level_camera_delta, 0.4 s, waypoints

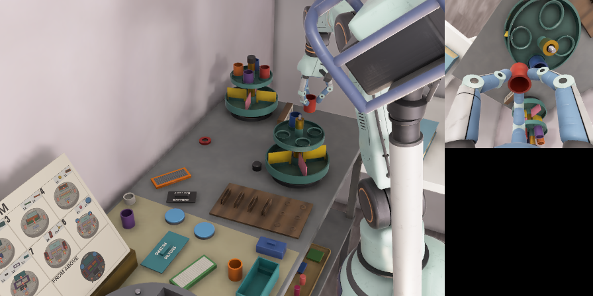R 243 785 1352, -1 100 1, -97 -1 23, 31, tips 0 -21 147, 20 12 147, -22 13 146. Base. Camera 1025, -2 58 81, 100 3 0

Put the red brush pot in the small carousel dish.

R511525450499495500485t500508497i489493495m509494496
